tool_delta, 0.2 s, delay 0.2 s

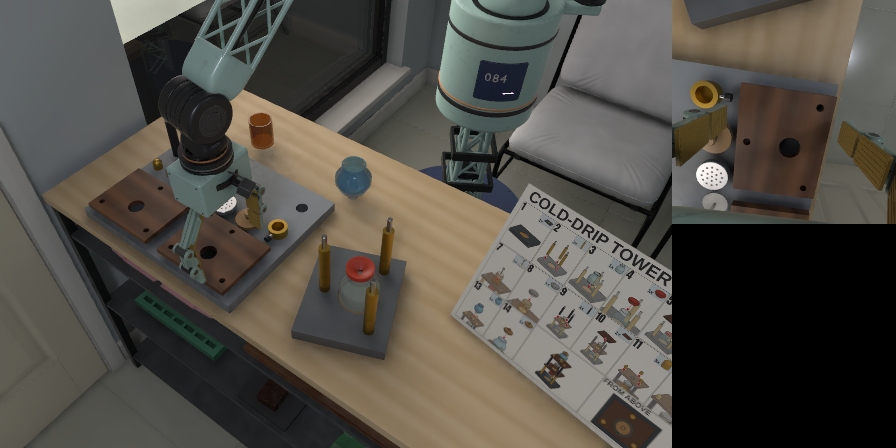R -206 875 725, 2 100 1, -58 1 -81, 157. Base. Camera 1774, 1 74 67, 100 -1 0

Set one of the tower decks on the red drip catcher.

R494502507498499501500 B500500500
